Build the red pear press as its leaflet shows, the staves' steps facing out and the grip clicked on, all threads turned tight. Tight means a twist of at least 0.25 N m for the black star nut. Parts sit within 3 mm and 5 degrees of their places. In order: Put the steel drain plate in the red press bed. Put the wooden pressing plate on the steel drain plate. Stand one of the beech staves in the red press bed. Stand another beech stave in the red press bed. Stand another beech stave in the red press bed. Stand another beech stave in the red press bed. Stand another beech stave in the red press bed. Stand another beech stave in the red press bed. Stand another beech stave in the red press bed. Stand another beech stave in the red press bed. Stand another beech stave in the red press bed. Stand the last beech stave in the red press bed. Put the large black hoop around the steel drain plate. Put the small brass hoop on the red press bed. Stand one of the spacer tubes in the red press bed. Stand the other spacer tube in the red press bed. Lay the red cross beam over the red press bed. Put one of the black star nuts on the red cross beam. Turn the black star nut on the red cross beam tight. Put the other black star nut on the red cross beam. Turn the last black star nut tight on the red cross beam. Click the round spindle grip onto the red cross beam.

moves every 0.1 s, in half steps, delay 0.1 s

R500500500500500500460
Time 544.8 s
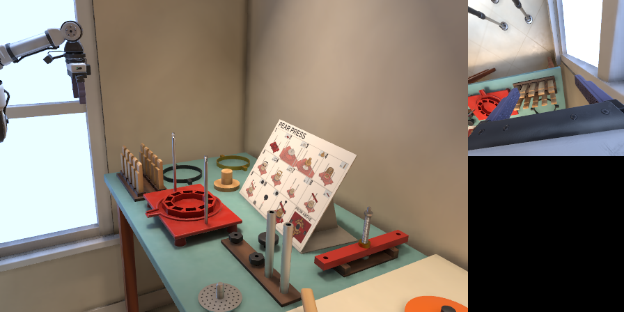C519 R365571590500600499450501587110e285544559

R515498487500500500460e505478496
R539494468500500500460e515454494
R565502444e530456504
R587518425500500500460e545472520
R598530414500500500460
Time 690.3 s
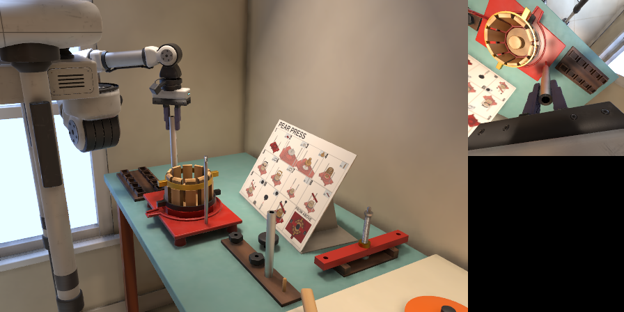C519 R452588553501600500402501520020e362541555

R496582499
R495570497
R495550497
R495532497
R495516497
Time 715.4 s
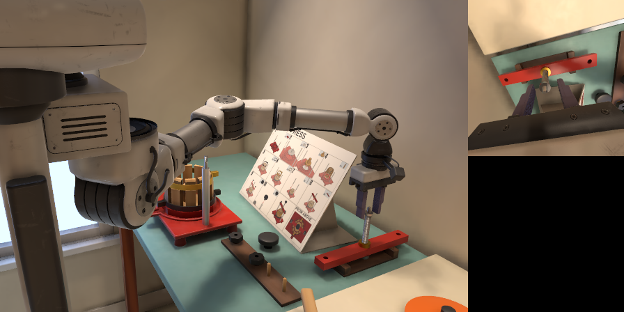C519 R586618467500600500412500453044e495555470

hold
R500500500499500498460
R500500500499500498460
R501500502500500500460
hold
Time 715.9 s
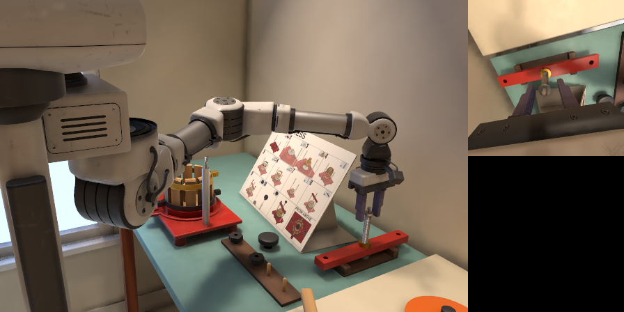C519 R586619466501600500412501453044e494556470

R500500500500500500463
hold
hold
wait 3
R496466499
R488432495
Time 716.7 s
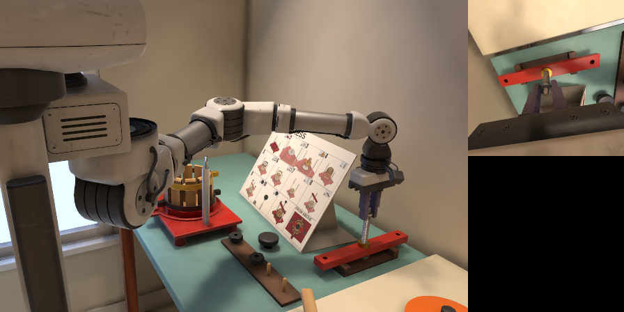C519 R586619467500600500411500453021e495556470

R461404486
R428398475500498500500
R404400471
R396406472
R391410475
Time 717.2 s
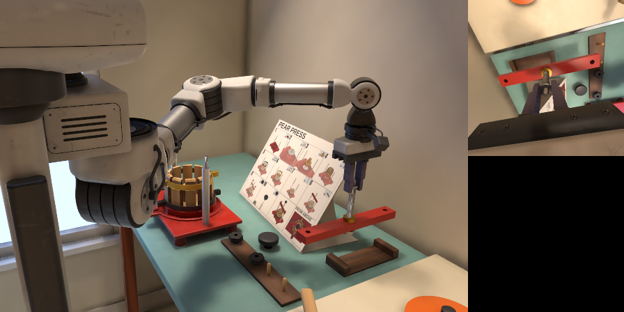C519 R570596462500600500412500453021e482544473

R390408480
R389406484
R389406490
R383418498
R376432509500496500500
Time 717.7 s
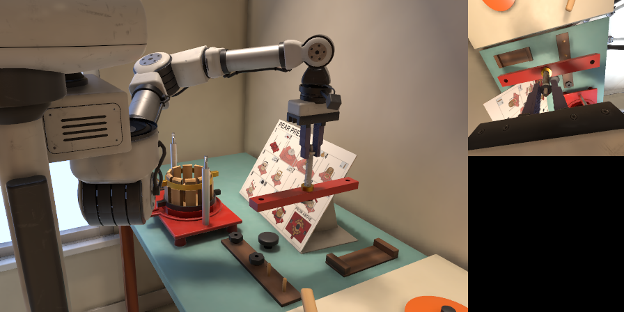C519 R542573458501600500412500453021e456532473

R371446521501480502500
R370454531500462500500
R371462543500442500500
R372464555500430500500e385500454
R379466570500424500500
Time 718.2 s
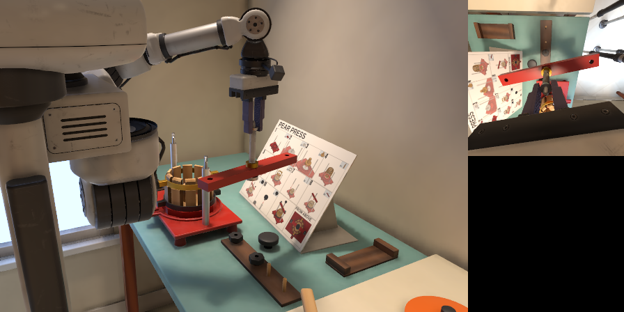C519 R508561466500600500431500428021e424529466

R386468581500424500500e417508457
R394470593500424500500
R402472601500426500500
R409480610500430500500e470508482
R414492614501432498500
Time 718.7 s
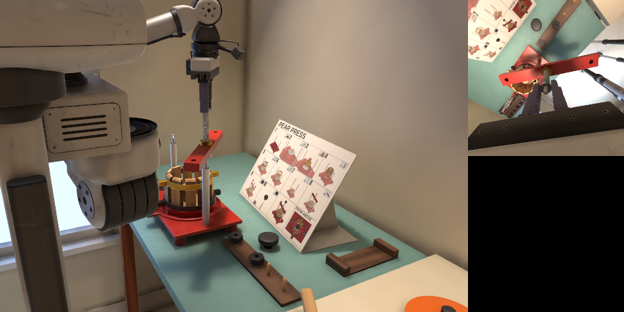C519 R481555489500600500491500400021e405530455

R423502622501434498500
R431504622500438500500
R446516603500450500500
R462528578502464499500
R480524545502480499500
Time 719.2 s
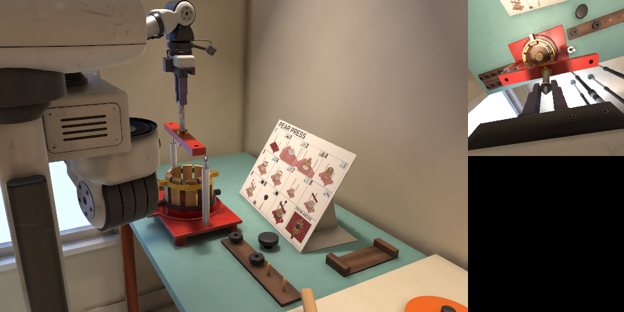C519 R464558517500600500542500409021e404532456

R491512519
hold
R500498500
hold
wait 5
R509496504
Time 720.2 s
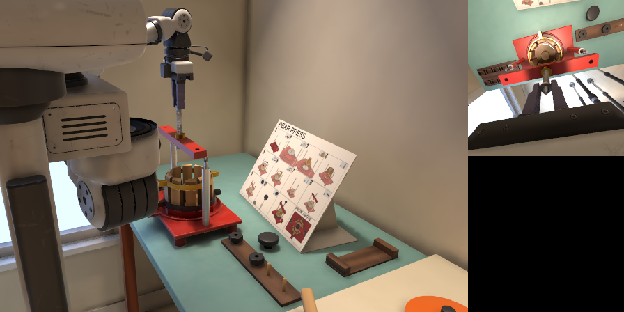C519 R462562521500600500547500412021e405534458

R519496509
R526496511
R522496510
R514496506
R507496504498500499500
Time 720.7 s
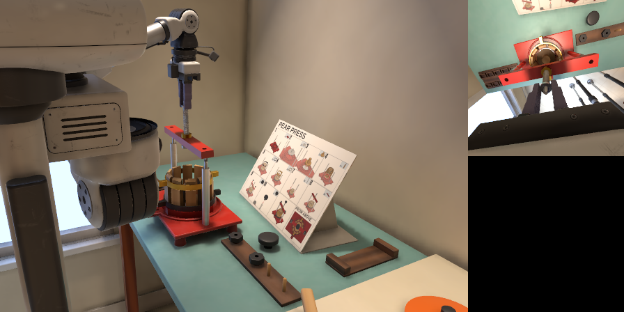C519 R467562524500600500548500412021e409533460

R502504501
R502514499
R499520498
R499520498
R499520498
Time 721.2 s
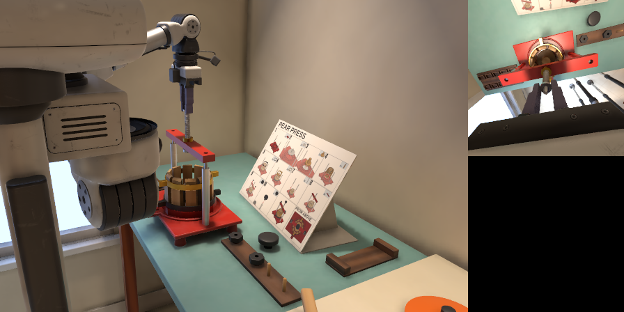C519 R467566524500600500548499412021e409535461

R499518498
R499508498
hold
hold
R501502498
R501510496
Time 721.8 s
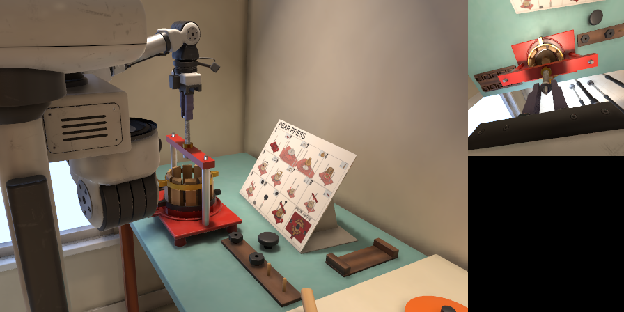C519 R467570524500600499547499412021e407537461

R499514496
R499512496
hold
hold
R501492498
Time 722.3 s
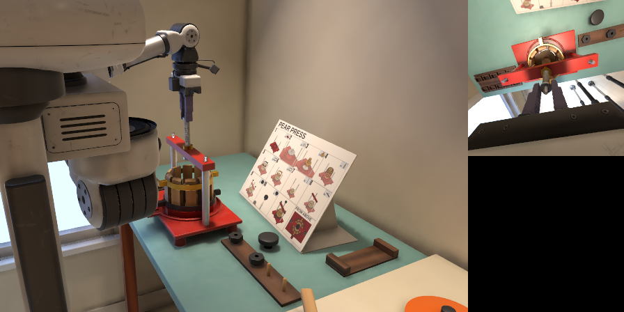C519 R467571524501600500547500412021e407538461

R501468498
R501446498
R498438494
R487456489
R475480484
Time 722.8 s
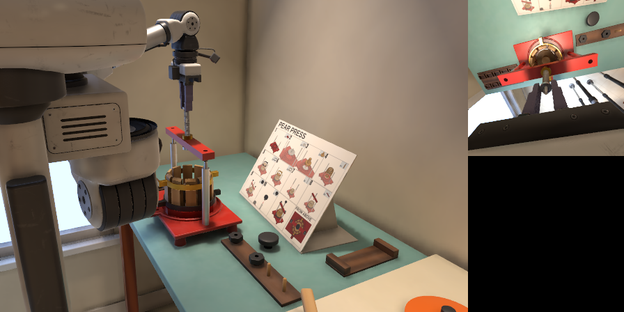C519 R466562523501600500547500412021e409533460

R473492487
R485494492
R494494495
R498496499
hold
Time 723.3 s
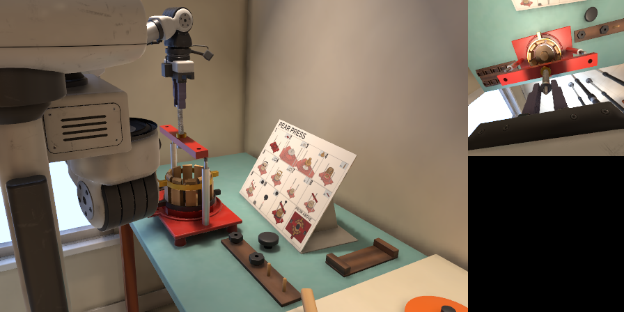C519 R463561521501600499547499412021e406533458

hold
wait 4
R509492504502500501500
R517490508
R522488510
R520490511501500502500
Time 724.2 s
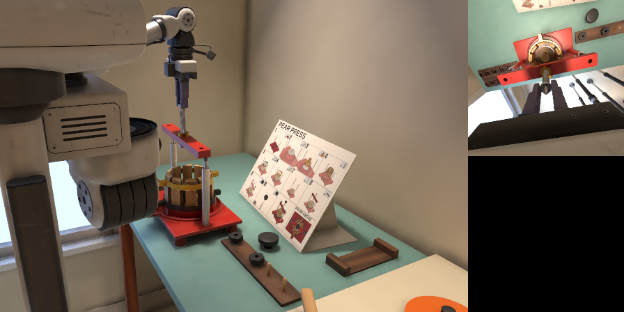C519 R465561523500600500548500412021e407533459

R515490508
R507494502
R502504499
R500514500
R500518500
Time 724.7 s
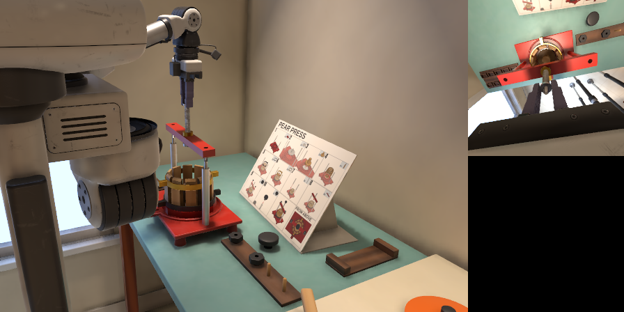C519 R467562524499600500548501412021e410533461

R499518498
R499518498
R499518498
R500510500
hold
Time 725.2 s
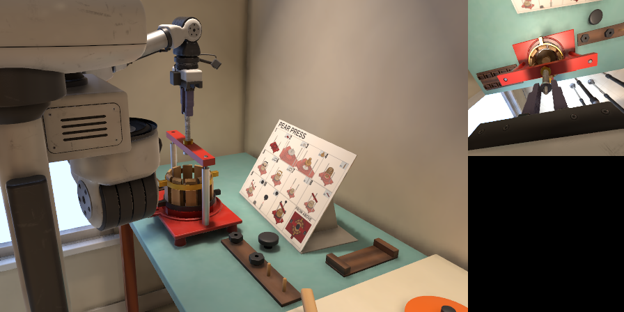C519 R468568524499600500547501412021e408535461

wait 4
R499492498
hold
hold
hold
R500504500500502500500
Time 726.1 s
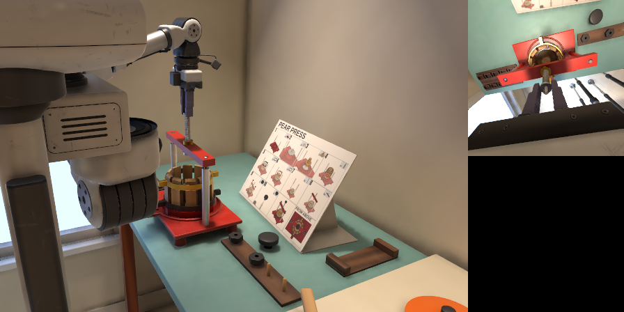C519 R467567524499600500548500412021e408536461

R500514500
R500516500
R499512498
R499504498
hold
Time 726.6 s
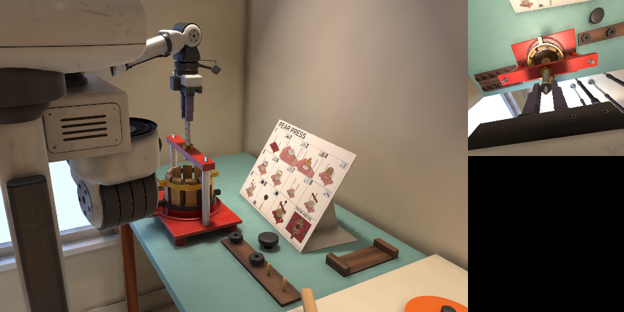C519 R467571524499600500547500412021e408537461

hold
R500504500500500500517
hold
hold
hold
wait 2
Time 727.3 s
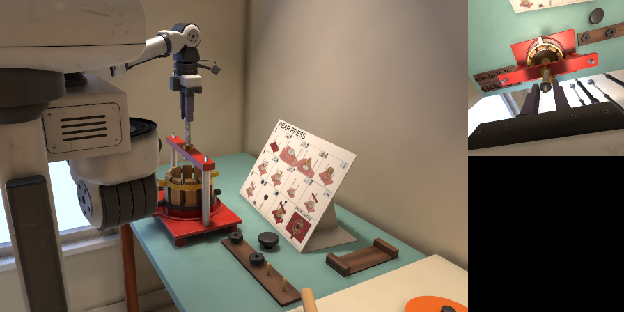C519 R467571524500600499547499412033e408538461

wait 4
R500502500
hold
hold
hold
R501468498500500500520
